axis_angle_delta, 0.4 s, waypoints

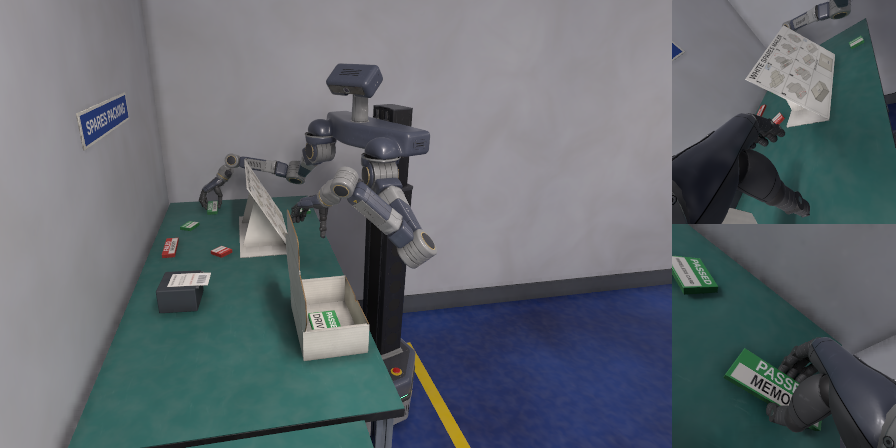R 440 -625 836, 2 7 -100, 96 -27 0, 41, tips 15 18 124, 21 73 125, 4 74 125, -13 73 122, -28 71 109. L 339 214 1019, 6 -20 -98, -25 94 -21, 91, tips 15 6 125, 21 -100 125, 4 -100 125, -13 -101 121, -28 -99 105. Base. Camera 921 1375 1552, -46 -80 -38, -87 50 1

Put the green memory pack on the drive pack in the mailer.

right position: 0.0 0.0 3.6; gripper: 2.5; thumb: 0.1 2.3 -0.5; index: -0.1 -1.3 -0.3; middle: 0.0 -0.7 -0.2; ring: 0.0 -0.4 -0.1; little: 0.0 -0.1 0.0
left position: 0.0 0.0 0.0; rotation: -0.91 0.42 -0.05 0.1; gripper: 9.1; index: 0.0 -0.1 0.0; middle: 0.0 -0.1 0.0; ring: 0.0 -0.1 0.0; little: 0.0 -0.1 -0.1
base: 0.0 0.0 0.0
